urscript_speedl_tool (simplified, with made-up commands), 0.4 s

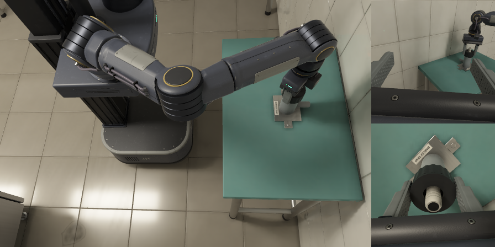R 220 792 429, 0 100 0, 67 0 74, 58. L -51 540 945, 79 7 -61, -61 3 -79, 110. Base. Camera 1721, -10 91 40, 99 11 0

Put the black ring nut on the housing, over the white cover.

right: speedl(in_tool([0.000, 0.001, 0.001, 0.00, 0.00, 0.00]), a=5)
right: rq_move(86)
left: speedl(in_tool([0.000, 0.000, 0.000, 0.00, 0.00, 0.00]), a=5)
left: rq_move(0)
set_base([0.000, 0.000, 0.000])
